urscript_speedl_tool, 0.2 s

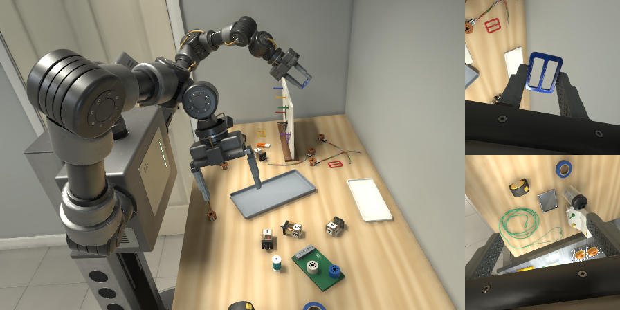R -58 491 594, 19 94 -27, 98 -21 -3, 110. L 209 520 1215, 71 67 -21, 64 -74 -20, 39. Base. Camera 879, -6 56 83, 99 11 0

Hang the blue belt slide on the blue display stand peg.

speedl(in_tool([0.000, 0.000, 0.000, 0.00, 0.00, 0.00]), a=5) # right
rq_move(0) # right
speedl(in_tool([0.204, -0.067, -0.088, -0.27, 0.12, -0.61]), a=5) # left
rq_move(188) # left
set_base([0.000, 0.000, 0.00])
